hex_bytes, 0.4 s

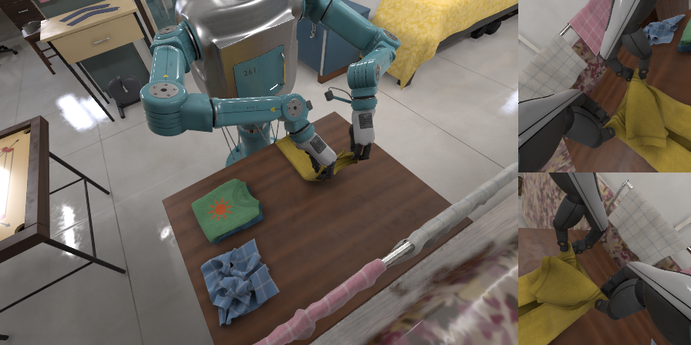R 107 589 413, -2 100 2, 73 3 -68, 0, tips 16 42 123, 22 56 125, 4 56 125. L 220 588 470, -1 100 3, -9 -3 100, 1, tips 17 -41 123, 21 -57 125, 4 -55 124. Base. Camera 1430, -10 81 58, 99 12 0

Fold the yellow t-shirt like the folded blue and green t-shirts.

7FF7FF7FB800800800FFF800800800800800800800800800800800800800800800FFF80080080080080080080080080059383E800
